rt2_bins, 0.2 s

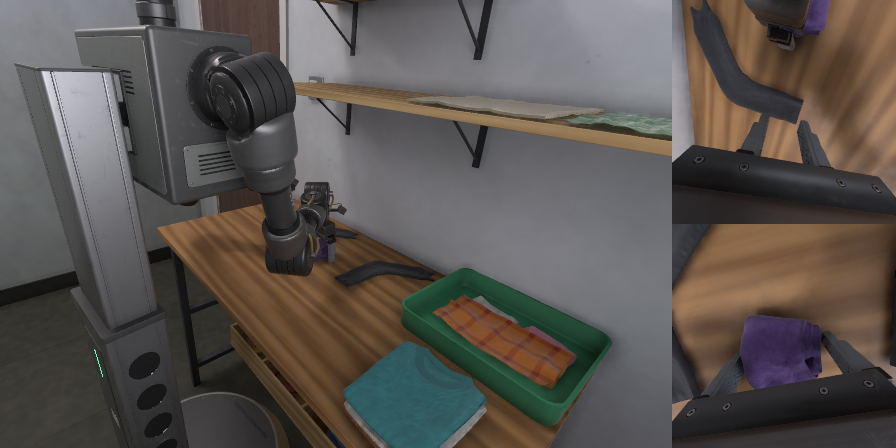R 472 -24 15, 10 -1 -99, -10 -100 0, 103. L 448 138 107, 24 -3 -97, -97 9 -25, 40. Base. Camera -268 -745 585, 68 61 -41, 68 -73 5

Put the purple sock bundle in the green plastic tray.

0 128 128 128 128 128 128 19 128 128 128 128 128 128 162 128 128 128
